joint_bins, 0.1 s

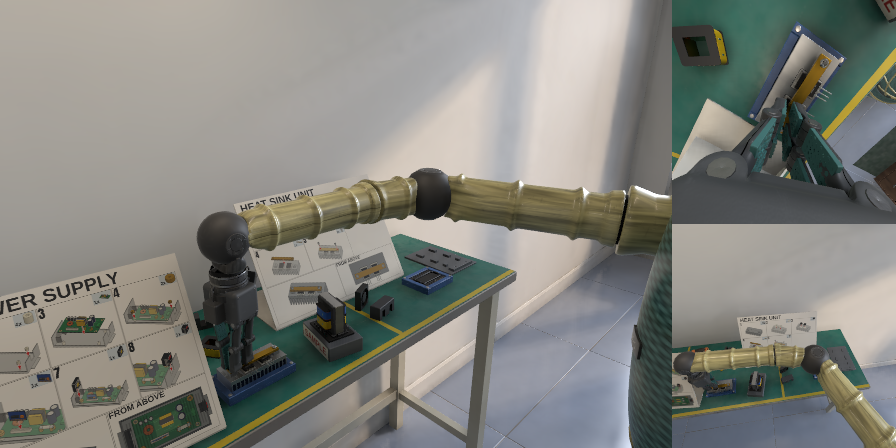R joints 92 6 91 71 -89 -92 -15, 826 178 67, 1 0 -100, -99 16 -1, 8. Torso joints 519. Base. Camera 359 738 566, 40 -85 -33, -91 -42 -2

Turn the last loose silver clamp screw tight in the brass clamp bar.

130 128 127 129 130 128 166 0 124 128 128 128
